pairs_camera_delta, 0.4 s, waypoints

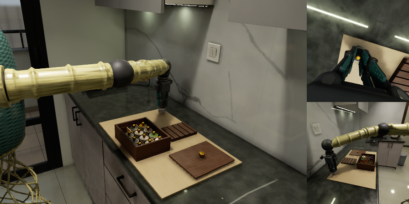R 53 11 1461, -2 92 40, 52 35 -78, 18. Base. Camera 656, 3 -92 -39

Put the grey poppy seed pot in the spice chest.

position x=+0 y=-7 z=-4 grip=-18 | base forward=+0 left=+0 turn_left=+0.0
